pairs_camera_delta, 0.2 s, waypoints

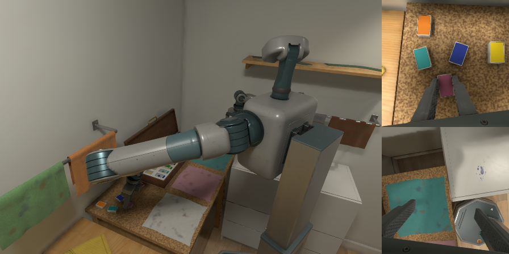R 305 36 1527, -5 89 44, 75 32 -57, 128. L -336 405 1160, -30 83 47, 19 -43 88, 29. Base. Camera 910, 4 -90 -44

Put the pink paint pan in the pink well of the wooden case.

R: position x=+0 y=+0 z=+0 | L: position x=+0 y=-2 z=-1 rotation rx=+0.0 ry=+0.0 rz=-0.1 grip=-3 | base forward=+0 left=+0 turn_left=+0.0
